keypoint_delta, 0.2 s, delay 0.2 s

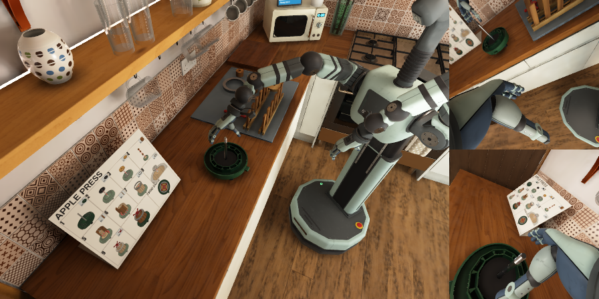R -3 767 733, 7 96 -27, -94 -2 -34, 81, tips 13 -22 96, 17 101 97, 3 101 98, -11 102 95. L 489 781 675, 38 92 13, 93 -37 -6, 81, tips 13 10 103, 18 -89 104, 3 -89 105, -11 -90 102. Base. Camera 941, -1 75 66, 100 1 0

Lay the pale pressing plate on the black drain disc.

R511453561497501492489505522t500500500i500500500m500500500r500500499 L500500500 B500500500
